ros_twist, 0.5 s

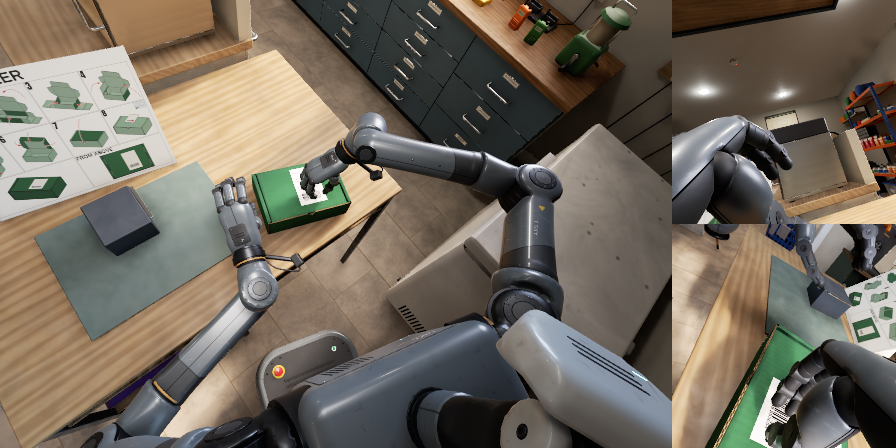R 541 -93 901, -4 -6 -100, 9 99 -6, 16, tips 17 31 124, 25 63 125, 6 64 125, -14 63 121. L 528 107 994, 84 -21 -51, -55 -27 -79, 50, tips 16 -13 124, 27 -80 125, 6 -80 125, -16 -80 121. Base. Camera 172 162 1645, 32 -32 -89, -35 -91 20

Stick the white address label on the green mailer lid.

right_twist: {linear: {x: -0.020, y: -0.200, z: 0.110}, angular: {x: 0.25, y: -0.07, z: -0.06}}
right_gripper: {position: 0.050}
right_thumb: {thumb_x: 0.000, thumb_y: -0.031, thumb_z: 0.000}
right_index: {index_x: 0.003, index_y: 0.027, index_z: 0.000}
right_middle: {middle_x: 0.000, middle_y: 0.026, middle_z: -0.002}
right_ring: {ring_x: -0.003, ring_y: 0.032, ring_z: 0.000}
left_twist: {linear: {x: 0.000, y: 0.001, z: 0.000}, angular: {x: 0.00, y: 0.00, z: 0.00}}
left_gripper: {position: 0.050}
left_thumb: {thumb_x: 0.000, thumb_y: 0.000, thumb_z: 0.000}
left_index: {index_x: 0.000, index_y: 0.000, index_z: 0.000}
left_middle: {middle_x: 0.000, middle_y: 0.000, middle_z: 0.000}
left_ring: {ring_x: 0.000, ring_y: 0.000, ring_z: 0.000}
cmd_vel: {linear: {x: 0.000, y: 0.000}, angular: {z: -0.002}}
